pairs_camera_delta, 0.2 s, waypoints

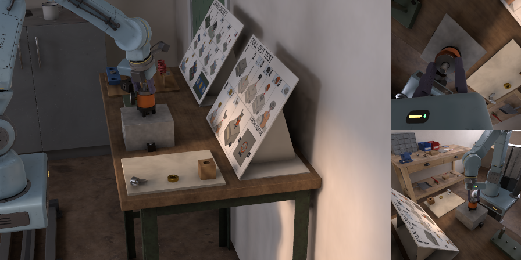R -128 -118 1856, 20 71 68, 88 17 -44, 39. Camera 801, -2 -91 -40

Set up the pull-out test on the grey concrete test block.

grip=+16
